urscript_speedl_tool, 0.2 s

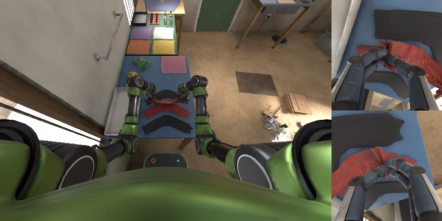R 125 715 458, 0 100 0, 92 0 -40, 0, tips 0 -5 143, 12 7 145, -12 8 145. L -109 715 462, 0 100 0, 88 0 47, 0, tips 0 6 143, 12 -7 145, -12 -8 145. Base. Head 0 63. Camera 1575, 0 89 45, 100 0 0

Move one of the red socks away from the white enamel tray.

speedl(in_tool([0.000, 0.003, 0.047, 0.00, 0.00, 0.00]), a=5) # right
rq_move(254) # right
set_thumb([0.000, 0.000, 0.000]) # right
set_index([0.000, 0.000, 0.000]) # right
set_middle([0.000, 0.000, 0.000]) # right
speedl(in_tool([-0.001, 0.001, 0.048, 0.00, 0.00, 0.00]), a=5) # left
rq_move(255) # left
set_thumb([0.000, 0.000, 0.000]) # left
set_index([0.000, 0.000, 0.000]) # left
set_middle([0.000, 0.000, 0.000]) # left
set_base([0.000, 0.000, 0.00])
set_head([0.00, 0.00])
